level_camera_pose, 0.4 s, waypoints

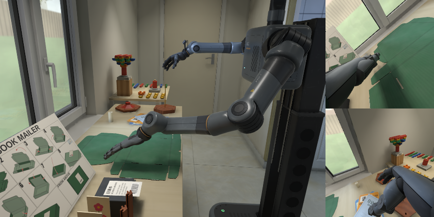R 47 168 1564, -48 73 -49, -67 7 74, 74, tips 17 1 124, 28 92 125, 6 93 125, -17 92 121. L -136 499 868, -4 100 0, 100 4 -9, 28, tips 58 -103 74, 33 -143 97, 6 -153 102, -22 -144 97. Base. Camera 1242, 0 29 96, 100 -1 0
R512542641452573451433507574074t500500500i500500500m500500500r500500500 L466625467496600500600504491028t500500500i500500500m500500500r500500500 B500500500

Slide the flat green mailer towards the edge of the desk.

R504562641445559441443525578075i500499500 L466626467m500500501r500501501
